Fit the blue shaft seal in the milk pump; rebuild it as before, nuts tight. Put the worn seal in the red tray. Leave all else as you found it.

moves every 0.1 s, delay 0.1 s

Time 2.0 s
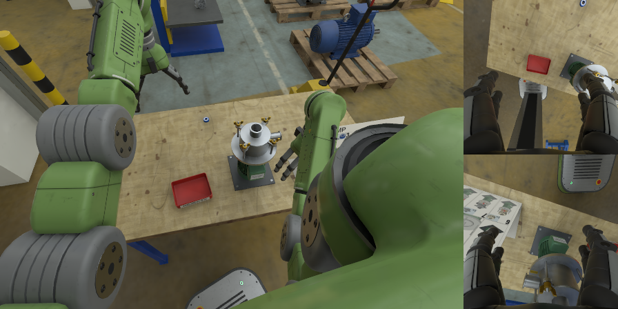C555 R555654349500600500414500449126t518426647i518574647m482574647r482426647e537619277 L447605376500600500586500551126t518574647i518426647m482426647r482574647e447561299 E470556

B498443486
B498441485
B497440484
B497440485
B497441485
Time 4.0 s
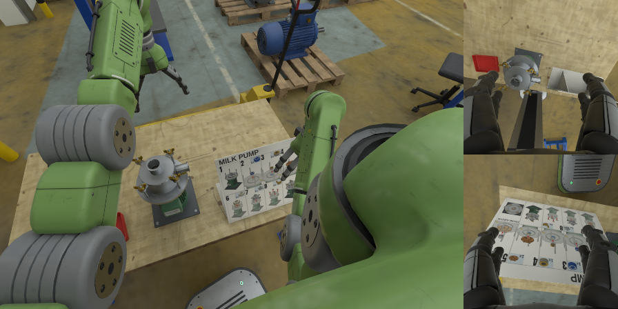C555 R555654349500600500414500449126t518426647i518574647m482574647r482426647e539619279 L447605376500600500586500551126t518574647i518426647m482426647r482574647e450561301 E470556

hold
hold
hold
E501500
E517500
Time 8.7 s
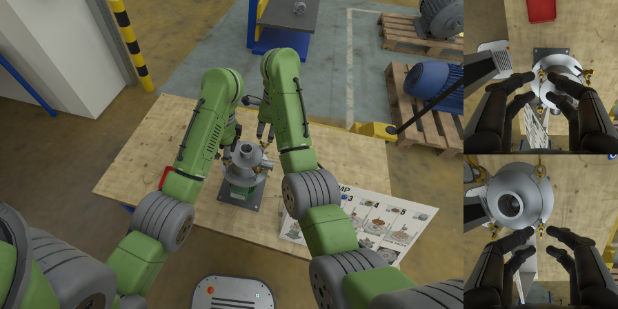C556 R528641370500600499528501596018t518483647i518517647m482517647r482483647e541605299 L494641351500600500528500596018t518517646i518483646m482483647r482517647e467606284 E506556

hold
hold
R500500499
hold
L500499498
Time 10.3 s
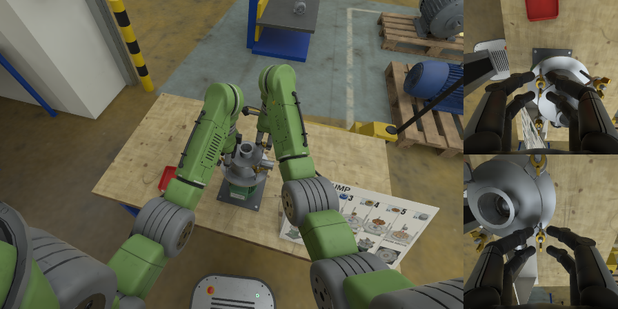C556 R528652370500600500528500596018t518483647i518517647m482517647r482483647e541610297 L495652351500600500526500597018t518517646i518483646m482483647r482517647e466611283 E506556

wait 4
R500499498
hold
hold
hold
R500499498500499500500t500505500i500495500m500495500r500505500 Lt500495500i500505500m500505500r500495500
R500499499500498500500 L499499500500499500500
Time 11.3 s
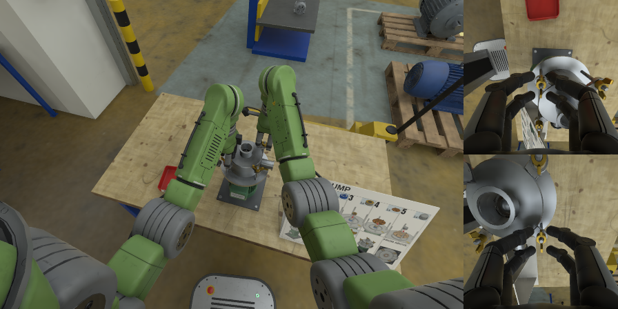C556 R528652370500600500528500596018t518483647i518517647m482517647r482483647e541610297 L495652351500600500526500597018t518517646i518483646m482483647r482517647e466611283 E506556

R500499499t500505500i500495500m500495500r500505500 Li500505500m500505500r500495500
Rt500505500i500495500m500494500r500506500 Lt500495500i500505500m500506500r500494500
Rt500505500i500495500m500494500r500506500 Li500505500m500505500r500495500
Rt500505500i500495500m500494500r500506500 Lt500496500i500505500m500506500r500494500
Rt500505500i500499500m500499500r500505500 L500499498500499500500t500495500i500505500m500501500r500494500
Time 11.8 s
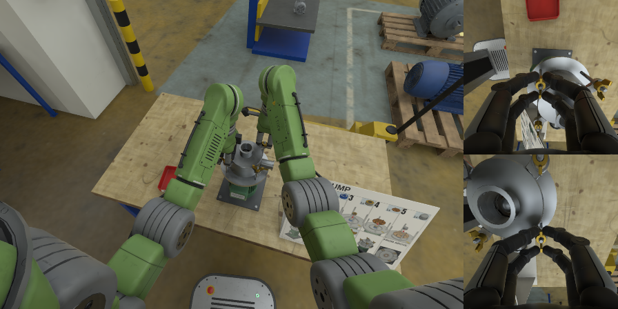C556 R529652370500600500527500596003t518491647i518510647m482509647r482491647e541610297 L494652352500600500525500597003t518509647i518491647m482490647r482509647e466611283 E506556

R500499498500498500500t500504497i500492496m500492496r500507496 L500500498500498500500t500499500i500502500m500503499r500498499
R500500498500495500500t500508495i500485492m500485492r500514492 L500500499500496500500t500495497i500508496m500510495r500491495
R500499499500492500500t500511493i500480489m500480489r500518489 L500500499500492500500t500490494i500514492m500517491r500485491
R500498499500487500500t500510495i500481491r500518491 L500499498500487500500t500487494i500517491m500521490r500482491
R500498498501482500500m500482491 L500499498500482500500i500516492m500520490e501498501
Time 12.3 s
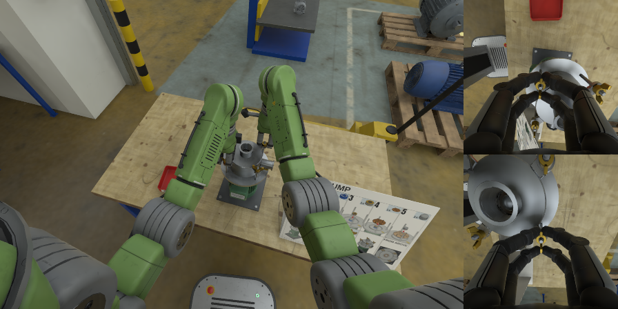C556 R529652370500600499518500598000t518494645i518508646m482508646r482493646e541610296 L494652351500600500517500599000t518508646i518493646m482491647r482506646e466612283 E506556

R500498498501474500500e501499500 L501499499500474500500
R500498498500465501500 L501499499500465500500e501499503
R500498498500454500500e501495502 L500498498500456500500r500484492e500496501
R500497498500445500500e500498501 L500498499500449500500e500495501
R500497498500441500500 L501498499501445500500
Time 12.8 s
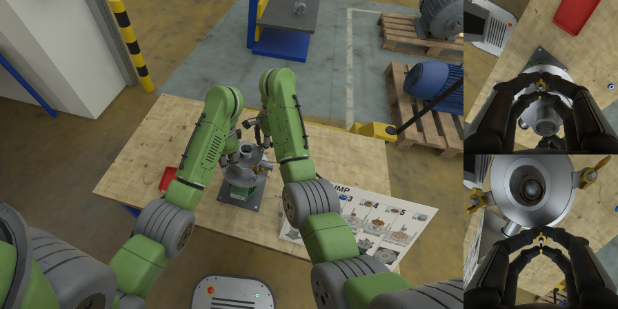C556 R529654370500600500457500590000t518494646i518508646m482508646r482493646e541610295 L494654351500600499457500590000t519507646i518493646m482492647r482506646e466613283 E506556

R500497498500440500500 L500498499501445500500
R500497498500440500500 L500498500500445500500
R500498498500440500500 L500498500500444500500
R500498498500440500500 L500498500500444500500
R500498497500440500500 L500498500500445500500
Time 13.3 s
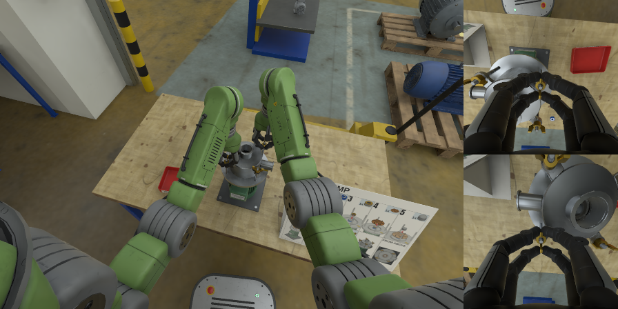C556 R529653370500600500400500504000t518494646i518508646m482508646r482493646e541608295 L494653351500600500401500513000t519507646i518493646m482492647r482506646e466616284 E506556

R500498497500440500500 L499498500500445500500
R500498497500440500500 L499498500500444501500
R500498497500440500500 L499498500500444501500
R500498497500440500500 L498498500501444500500
R500498497500440499500 L498498500501445500500
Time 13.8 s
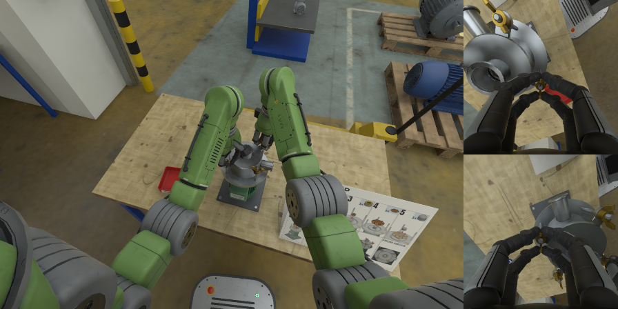C556 R528653370499600500450500414000t518493646i518508646m482507646r482493647e541603294 L495653351500600499436499423000t519508646i518493646m482492647r482506646e467618285 E506556

R501498497500440499500 L498498500500445500500
R501498497500440500500 L498499500500444500500
R501498498500440500500 L497499499500444501500
R501498498500440500500 L497498499500444501500
R501498498500440500500e500496501 L498499499501448501500
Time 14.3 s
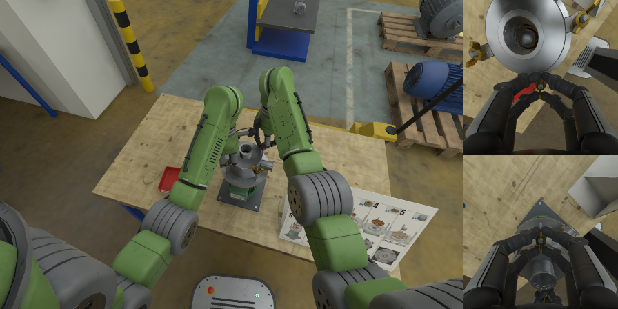C556 R528653370500600500553500415000t518493646i518507646m482507646r482492647e541598293 L495653351500600499530499405000t519507646i518493646m482492647r482506646e467618285 E506556

R501498498500440500500e500502501 L498499498501467500500
R501498498500440500500e500503502 L498499498500487500500e499495500
R501498498500440500500i500483491m500484492r500519490
R501498498501440500500 L498499498
R500498498501440500500e500500501
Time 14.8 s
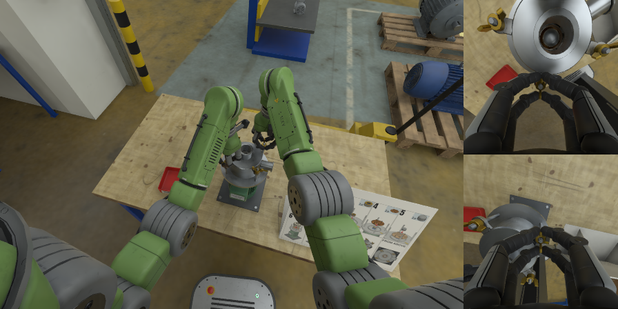C556 R528654370500600500600500508000t518493646i518507646m482507646r482492647e541597293 L495654351500600500565499424000t519507646i518493646m482492647r482506646e466618284 E506556

R500498498500444500500
R500498498500464500500
R500498498500486500500
hold
hold
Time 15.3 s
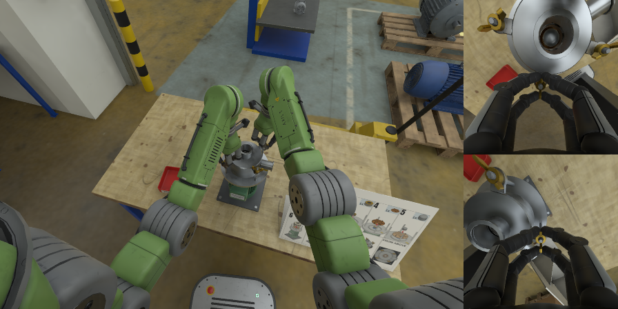C556 R528653370500600500575500566000t519493646i518508646m482507646r482493646e541596293 L495653351500600500565499424000t519507646i518493646m482492647r482507646e466617284 E506556

Rt500508496i500487494m500487494r500514493 L498498498t499491495i500512494m500515493r500487494
R500496498t500503499i500496498m500496498r500505498 L498496498t500497498i500504498m500505498r500496498
R500493498t500499500i500501500m500501500r500499500 L498493498t500501500i500499500m500499500r500501500
R500489498t500499500i500501500m500501500r500499500 L498490498t500501500i500499500m500499500r500501500
R500486498t500498500i500501500m500501500r500499500 L498487498t500501500i500498500m500498500r500501500
R500489498500504500500t500498500i500502500m500502500r500498500 L499489498500505500500t500501500i500498500m500498500r500501500
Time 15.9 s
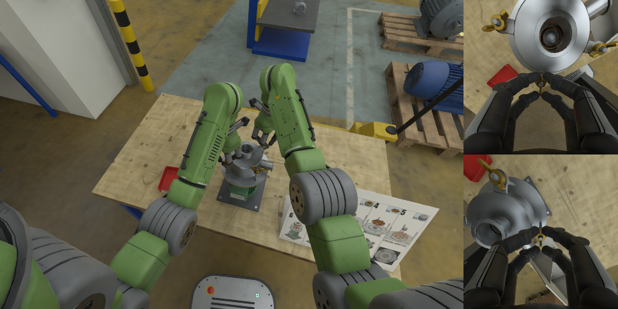C556 R529650370500600500575500566002t519491646i518509647m482509647r482491647e542595293 L494650351500600500565500424002t519510647i518492646m482491647r482509647e467615284 E506556

R500495499500525500500t500493500i500506500m500507500r500493500 L500494499500525500500t500505500i500494500m500494500r500506500
R500499500500547500500i500507500m500507500r500493500 L500498500500547500500t500507500i500493500m500493500r500508500
R500500500500559500500t500495500m500506500 L500500500500559500500i500494500
R500499499500562500500r500497500 L500499499500562500500i500496500
R500499498500562500500 L500499498500562500500
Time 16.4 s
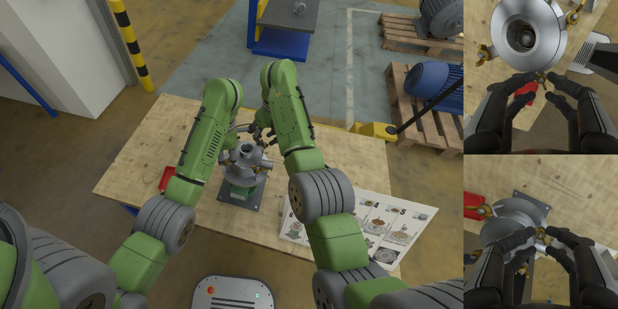C556 R529648370500600500600500505016t519484646i518516647m482516647r482484647e541596294 L494648352500600499502499400016t519517647i518485646m482484647r482516647e466611284 E506556

R500499498500562500500 L500499498501562500500
R500499498500562500500 L500499498500562500500
R500499499500562500500 L500499499500562500500
R500500499500562500500 L500499500500562500500
R500500499500561500500 L500500499500561500500
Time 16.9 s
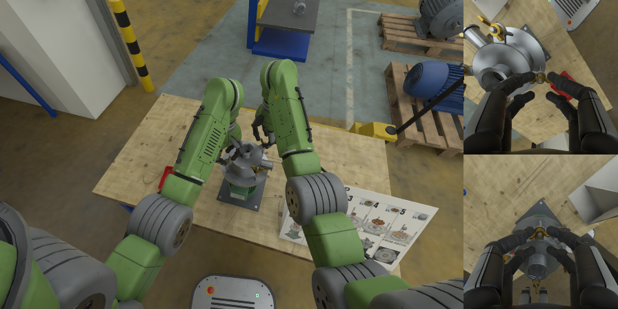C556 R529648370500600500547500412017t519483646i518517647m482517647r482483647e541602295 L494648352500600500411500455017t519517647i518483646m482483647r482517647e466605283 E506556

R500500499500561500500e500505503 L500500498500561500500e500497500
R500499499500562500500e500500501 L500499498500562500500e500501501
R500499498500562500500 L499499499500562500500
R500498499500562500500e500502502 L500499499500562500500e501500502
R500499499499562500500e500499503 L500500499500562500500e501503502
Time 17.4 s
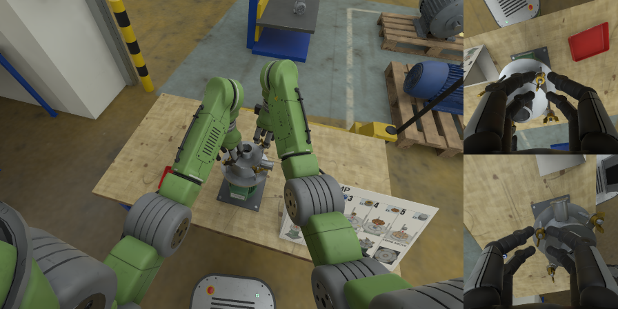C556 R529648370500600500441500419018t519483646i518517647m482517647r482483647e541605296 L494648352500600500421500561017t519517647i518483646m482483647r482517647e466603282 E506556

R500499499499562500500e500497503 L500499499500562500500e501503502
R500499499500562500500 L500499499500562500500
R500500499500562500500e500504502 L500499499500562500500e500500501
R500500498500561500500e500500502 L500499498500561500500e500503501
R500499498500561500500 L500499499501561500500
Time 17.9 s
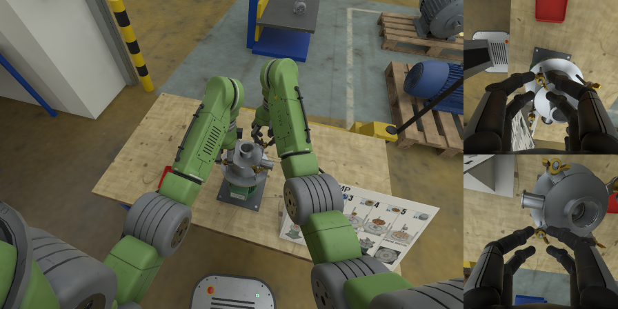C556 R529647370500600500402500518018t519483646i518517647m482517647r482483647e541605296 L494647352500600500521500598017t519517647i518483646m482483647r482517647e466602282 E506556

R500498499500562500500 L500499499500562499500
R500499499500562500500e500506504 L499499499500562500500
R500500499500562500500 L499499499500562500500
R500499498500562500500 L500500498500562500500
R500500498500562500500 L500500498500562499500
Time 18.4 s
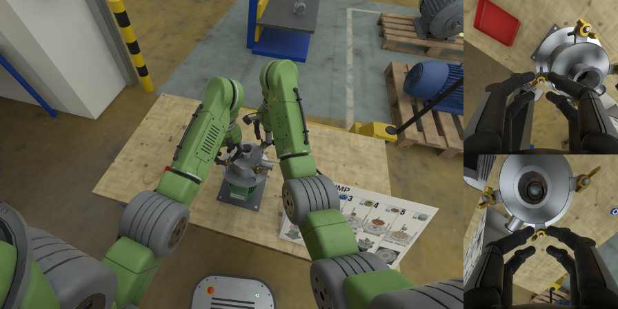C556 R529648370500600500473500596018t519483646i518517647m482517647r482483647e541609297 L494648352500600500597500524017t519517647i518483646m482483647r482517647e465599281 E506556

R500499499500562500500 L500499499501562499500
R500499499500562500500e500498500 L500499499501562500500e502520505
R500499499500558500500e500493499 L500500499500558500500e502520505
R500499498500537500500 L500500499500537500500
L500499499500514500500
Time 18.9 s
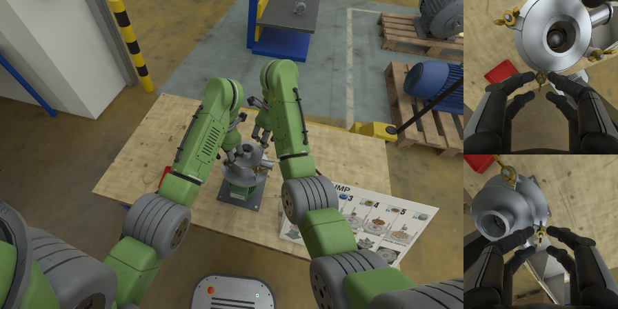C556 R529648370500600500571500570018t519483646i518517647m482517647r482483647e541610298 L494648352500600500568500427017t519517647i518483646m482483647r482517647e465602282 E506556

L500499498
L500499498500500500500
R500501499t500502500i500497500m500497500r500503500 L500501499t500497500i500502501m500504500r500497500
R500508499t500505500i500495500m500495500r500506500 L500508499500499500500t500495500i500504501m500506500r500494500
R500514499500499500500i500495500m500495500 L500515499t500495500i500505500m500506500
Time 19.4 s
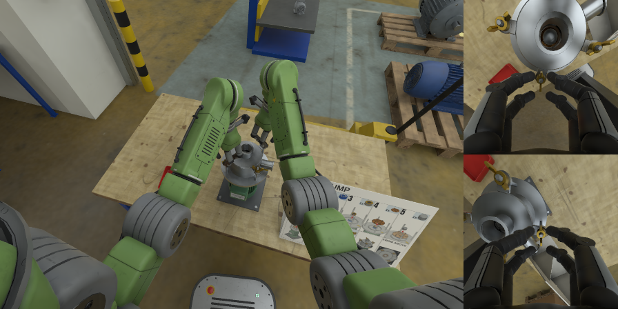C556 R529649370500600500575500567015t519484646i518515647m482516647r482484647e541610298 L495649352500600500564500424015t519516647i518484647m482484647r482516647e465602282 E506556

R500511499t500505500i500495500m500495500r500506500 L500512499500499500500t500495500i500506500m500506500r500494500
R500504499t500505500i500495500m500495500r500506500 Lt500495500i500506500m500506500r500494500
Rt500505500i500495500m500495500r500506500 Lt500495500i500506500m500506500r500494500
R500499498501496500500t500505500i500494500m500494500r500503500 L499499498500496500500t500501500i500506500m500506500r500494500
R500499498501476500500t500501499i500497498m500497498r500504498e500503501 L499500498500476500500t500496498i500505498m500507497r500494497e500500502
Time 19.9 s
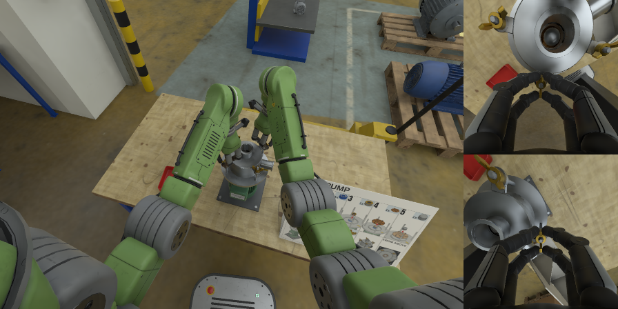C556 R528652370500600500574500568002t519492647i518509647m482509647r482491648e541613297 L495652352500600500566500425002t519510647i518492647m482491648r482508648e465605281 E506556

R500499499500454500500t500504497i500490495m500492496r500510495 L499500499500453500500t500492496i500509495m500513493r500489494e501509503
R500500499500441500500t500508496i500485492m500488493r500516492 L500500499500441500500t500487494i500512493m500517490r500486492
R500499498500438500500t500509496i500484492m500486493r500517492 L500499499500439500500
R500498498500438500500 L500498499500439500500t500489495
R499498498500438500500 L500498499500438500500
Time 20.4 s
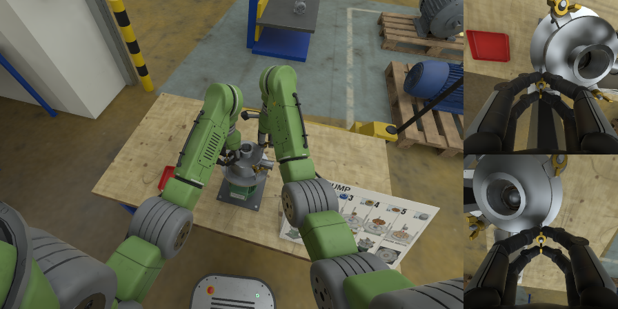C556 R529652370500600500494500600000t519493646i518508646m482508646r482493647e541611296 L494652351500600500600500503000t519509646i518494646m482492647r482507647e466608282 E506556

R499498498500438500500r500515493 L500498499500438501500r500486493e502507504
R499498498500438500500e500493500 L499498499500438501500e501501502
R499498498500438500500e500497502 L499498499500438500500e501499502
R499498498500438500500e500500502 L499498499501438500500e500499502
R499498497500438500500e501500502 L499498499500438500500e501499502
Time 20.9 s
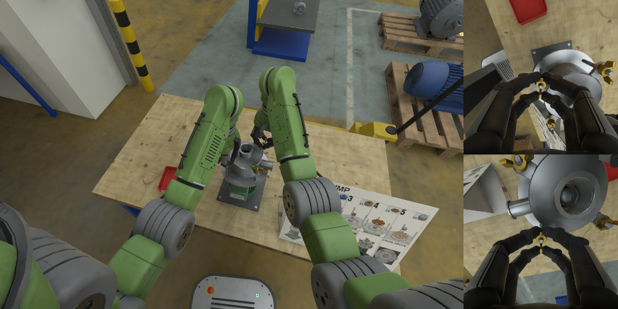C556 R528653370500600500407500538000t519493646i518508646m482508646r482493647e541609296 L494653351500600500540500591000t519509646i518494646m482492647r482507646e466612282 E506556

R500498497500438500500e500500502 L499498499500438500500e501498503
R500498497500438500500e500499502 L499498499500438500500e501499503
R500498497500438500500e501499502 L499498499500438501500e501499503
R500498497500438500500e500500502 L499498499500438501500e501498503
R500498497500438500500e500500503 L499498499500438500500e500498502
